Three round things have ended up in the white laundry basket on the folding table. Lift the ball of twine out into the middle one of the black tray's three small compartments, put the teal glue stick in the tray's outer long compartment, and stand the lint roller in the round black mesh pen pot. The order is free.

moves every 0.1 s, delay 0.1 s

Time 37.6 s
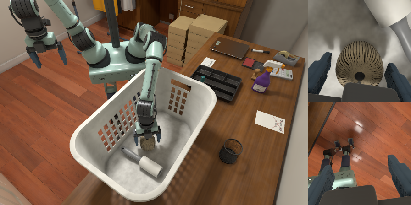C549 R394626411500600500402500480094e374569483 L492708366501600492402500482094e501617438

hold
hold
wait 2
L500492500
L501482501499500500490
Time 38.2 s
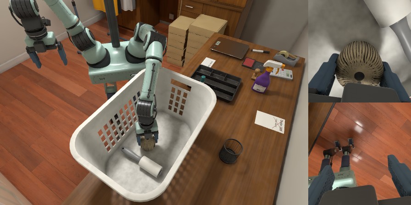C549 R394626411500600500402500480094e374569483 L492708366502600492402500482071e501617438

L504465504499499500500
L508451508500497500500
L513440514500495500500
L518435518500493500500e515459527
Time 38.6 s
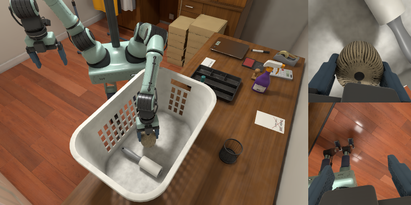C549 R394626411500600500402500480094e374569483 L494698367502600491402500481071e502611440

L522434522500492500500
L526434525500492500500
L528436528501491500500
L529437530501490500500
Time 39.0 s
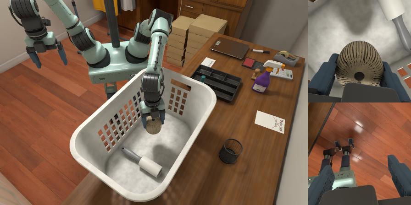C549 R394626411500600500402500480094e374569483 L500678374502600491404500473071e507598449

L531439532501489500500
L532441533500489501500
L534443536500489501500
L536445537500489500500
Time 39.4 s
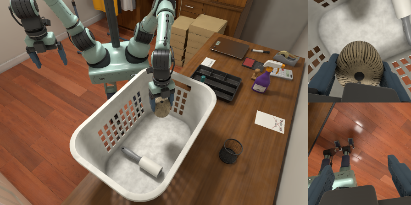C549 R394626411500600500402500480094e374569483 L510659384503600491408499462071e510587461

L538449540500488500500
L540452542500487500500
L542457545500487500500
L544462547501487500500
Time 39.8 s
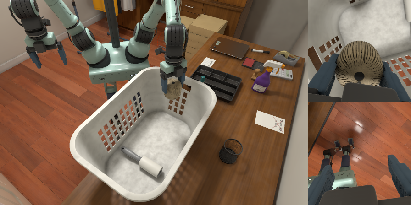C549 R394626411500600500402500480094e374569483 L522643396504600491413499450071e514579474

L546469550501486500500
L547476552501486500500
L549485554500486500500
L549493555500486500500
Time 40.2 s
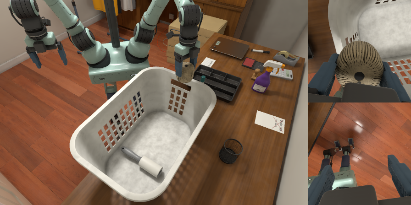C549 R394626411500600500402500480094e374569483 L536633411505600493421499438071e516574487

L550502556500487500500
L549509556500487500500
L548515555500487500500
L547520554500487500500
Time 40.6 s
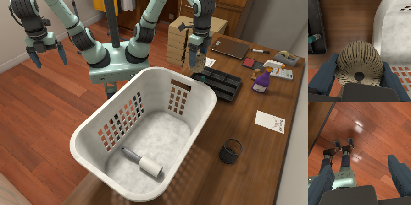C549 R394626411500600500402500480094e374569483 L551634428506600493431499428071e518572499

L546525554500488500500
L545528553501488500500
L545531552501489500500
L544533551501489500500
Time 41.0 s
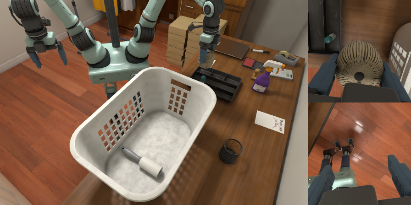C549 R394626411500600500402500480094e374569483 L566642445506600494441499419071e518571507

L543535551500489500500
L542537550500490500500
L542538550500490500500
L541539549500490499500
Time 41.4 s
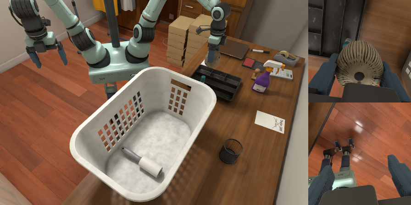C549 R394626411500600500402500480094e374569483 L579653460506600495451499413071e519571508

L541541549501490499500
L540542548501490499500
L539544547501490499500
L538546545500490499500
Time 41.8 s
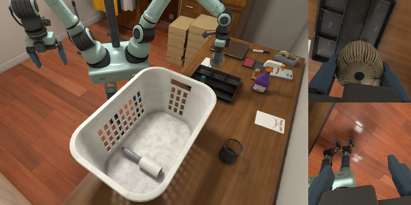C549 R394626411500600500402500480094e374569483 L592665475507600496460499408071e524574504

L536549543500491499500
L534553541500492500500
L529555535500493500500
L524555529500494500500
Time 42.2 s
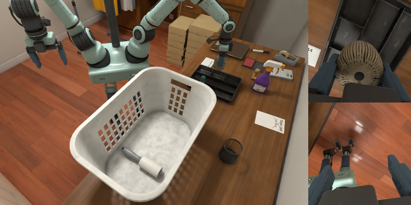C549 R394626411500600500402500480094e374569483 L603681488508600497469499405071e534581498

L516548520500496499500
L509538512
L504523506
hold
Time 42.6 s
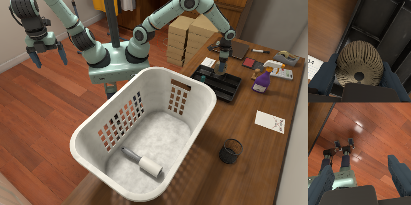C549 R394626411500600500402500480094e374569483 L608695494508600497473500404071e543591496

hold
L500501500
hold
hold
L500507501
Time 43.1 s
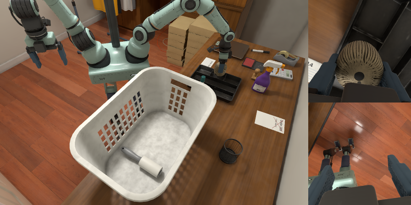C549 R394626411500600500402500480094e374569483 L608697495509600497473500404071e545592495

L500514501
L500523502
L500527501
L500525501
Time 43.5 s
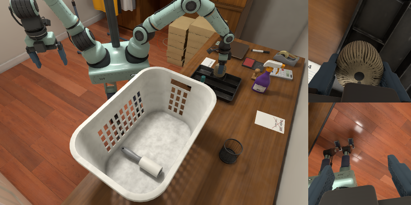C549 R394626411500600500402500480094e374569483 L608701495508600497473500404071e546594495

L499520500
hold
hold
hold
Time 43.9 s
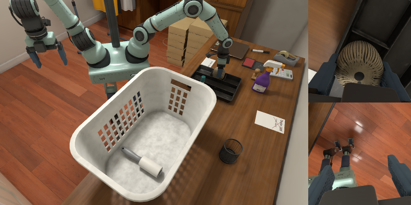C549 R394626411500600500402500480094e374569483 L608708495508600497473500404071e549598494

hold
L500500500500500500521
hold
hold
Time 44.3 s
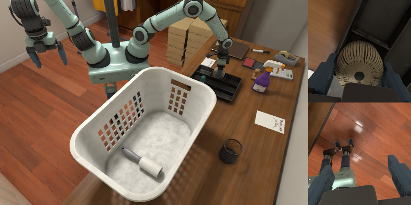C549 R394626411500600500402500480094e374569483 L608708495508600497473500404091e549598494

hold
L500499500
L500492500
L498482498
L493466493
L487453486500501501500
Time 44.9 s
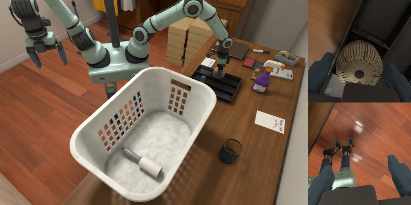C549 R394626411500600500402500480094e374569483 L608705495509600497473500404092e547595494

L480444477
L473441471499502502460
L467443465499502502460
L464446461498503502460
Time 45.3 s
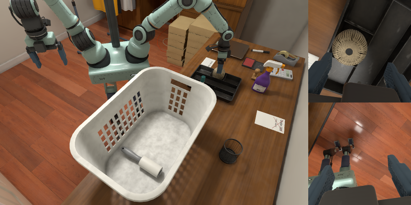C549 R394626411500600500402500480094e374569483 L603691489508600497472499404083e539587495

L462449458498503502487
L460452456498503502500
L459454454498503502500
L457456453498503503500
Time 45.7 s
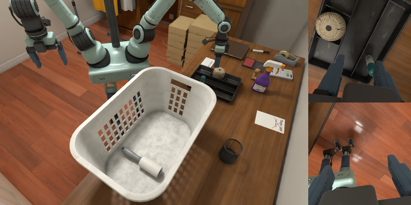C549 R394626411500600500402500480094e374569483 L592674477506600495469497405050e528577501

L457457452498503503500
L456459451498504503500
L456461449498504502500
L455463448498504502500
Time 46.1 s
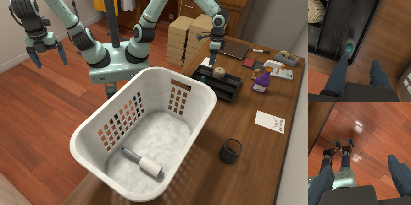C549 R394626411500600500402500480094e374569483 L578661462503600492466494406040e521572507

L454465448498503502500
L453467447498503502500
L453470446498504502500
L452473445498504503500
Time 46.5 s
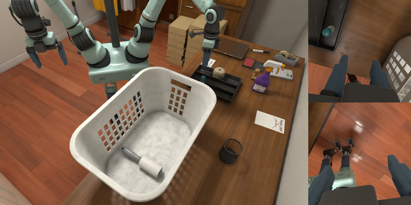C549 R394626411500600500402500480094e374569483 L564650446501600490463491407040e518571508

L451478443497504503500
L450483442497504503500
L449489442497504503500
L449494442497504503500
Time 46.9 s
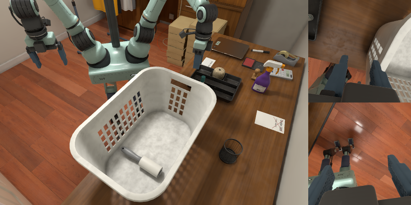C549 R394626411500600500402500480094e374569483 L550642429498599488459488409040e518571502

L449500441496504503500
L449505441496503503500
L450512442496503503500
L450517443496503503500
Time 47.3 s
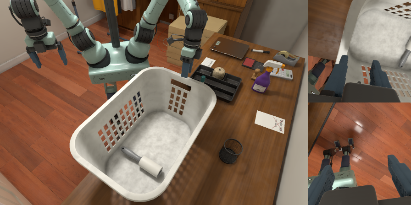C549 R394626411500600500402500480094e374569483 L534641411495599485456484412040e517573491

L451523444496504503500
L452527445496504502500
L454532446496504502500
L454535447496503503500
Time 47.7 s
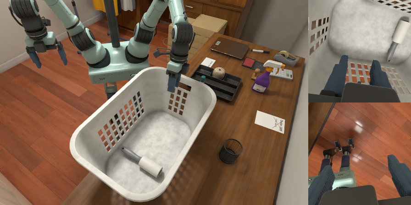C549 R394626411500600500402500480094e374569483 L519647393491598482454480414040e515578478

L456539449496503503500
L456542450496503503500
L457544452496503503500
L459546453496503503500
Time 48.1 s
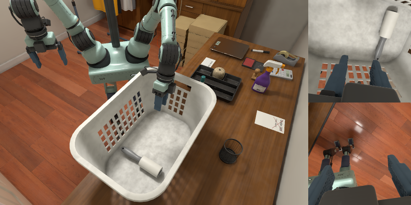C549 R394626411500600500402500480094e374569483 L505658377488597478451475416040e511585463

L460549455496503502500
L462551456495503502500
L464555459496502502500
L467557461496502502500
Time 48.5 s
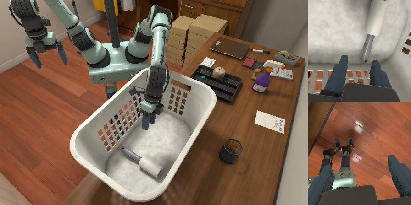C549 R394626411500600500402500480094e374569483 L492673363484596475449471419040e505597450

L471559466497502502500
L476558471
L483551480498501501500
L490540487
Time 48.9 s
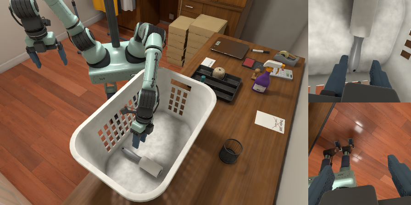C549 R394626411500600500402500480094e374569483 L482691352482594473448467421040e499613439

L495525493
hold
hold
L500501500
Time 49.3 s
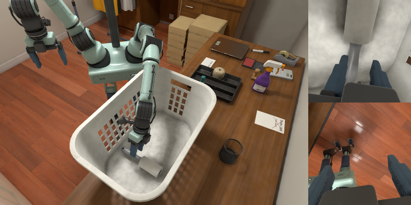C549 R394626411500600500402500480094e374569483 L480701348481594472448466422040e497621435

hold
hold
L501507500
L501516500
L500528499
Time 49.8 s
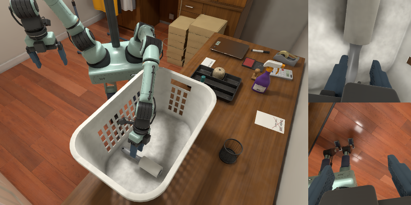C549 R394626411500600500402500480094e374569483 L480702348481594471448466422040e497621435

L499534496
L498533495
L498527495
L498517497
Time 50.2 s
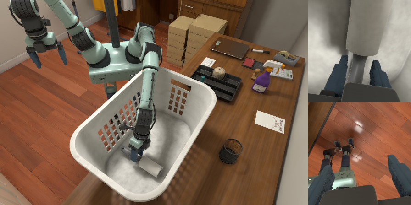C549 R394626411500600500402500480094e374569483 L480712347481594472448466422040e496628434

hold
hold
L500500499500500500460
hold
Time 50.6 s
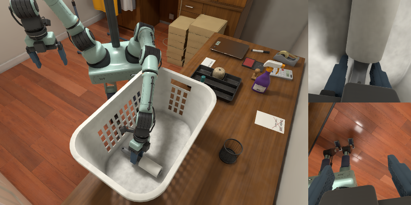C549 R394626411500600500402500480094e374569483 L479715347481594472448466422040e496632433

hold
L500500500
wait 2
L501491501
L501481501499499501500
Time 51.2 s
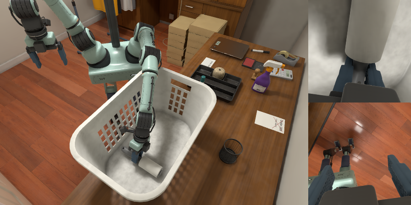C549 R394626411500600500402500480094e374569483 L479715347481594472448466422024e495632433

L503462503499498502500
L505447506498496503500
L509435510498494505500
L512428513497492507500
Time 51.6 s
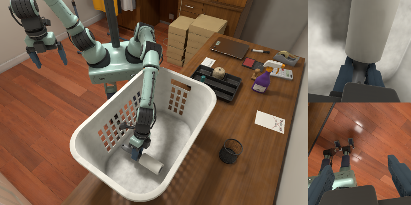C549 R394626411500600500402500480094e374569483 L480706347480593470450464421024e497625435

L516426515497490509500e527446530
L518425517497489510500e528449533
L521426518496488511500e528453536
L523427518496488512500e525455538
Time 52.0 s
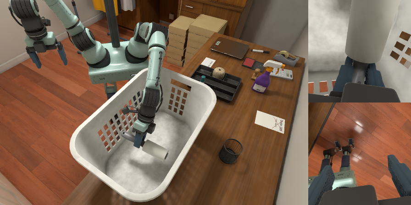C549 R394626411500600500402500480094e374569483 L484684351475590465461458418024e504607443

L526428518495487513500e524459540
L528429518495486514500
L532431517495485515500
L536433516495485515500
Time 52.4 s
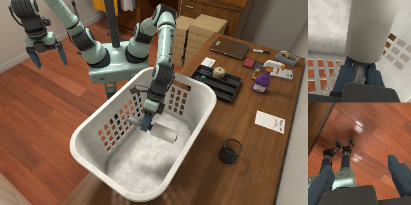C549 R394626411500600500402500480094e374569483 L492661357469585457479450416024e512594455

L541435515495485516500
L546438513494484517500
L552443510494483518500
L557448507493483519500
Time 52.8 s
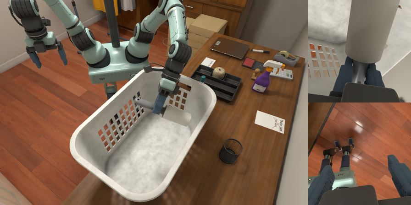C549 R394626411500600500402500480094e374569483 L504641362463576447502444417024e519586467

L562455504493483519500
L565462501493483519500
L569470498493483520500
L571478495493484520500
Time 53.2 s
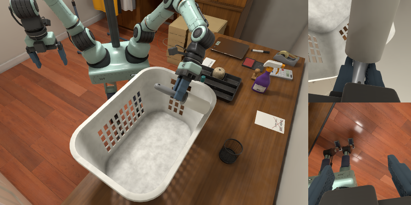C549 R394626411500600500402500480094e374569483 L522626364460564435529441424024e525585474

L574486492493484520500
L574492490493484520500
L573498488493484520500
L570503487492484520500
